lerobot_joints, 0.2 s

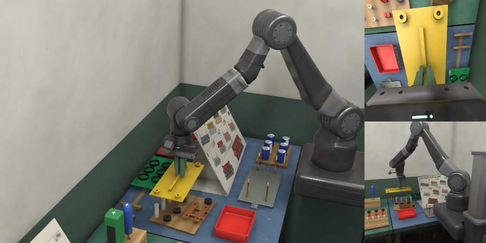R joints -39 49 78 0 53 -51, 532 296 960, 0 0 -100, 100 0 0, 7. Torso joints 538. Base. Camera 108 1512 1766, 29 -85 -43, -94 -33 2
{"j1.pos": -38.7, "j2.pos": 48.9, "j3.pos": 77.6, "j4.pos": 0.1, "j5.pos": 53.3, "j6.pos": -51.4, "grip.pos": 6, "t1.pos": 538.0, "forward.pos": 0.0, "left.pos": 0.0, "turn_left.pos": 0.0}

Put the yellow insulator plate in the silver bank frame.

{"j1.pos": -40.1, "j2.pos": 42.4, "j3.pos": 86.4, "j4.pos": 0.3, "j5.pos": 51.3, "j6.pos": -50.1, "grip.pos": 0, "t1.pos": 538.0, "forward.pos": -0.2, "left.pos": 0.2, "turn_left.pos": 0.0}
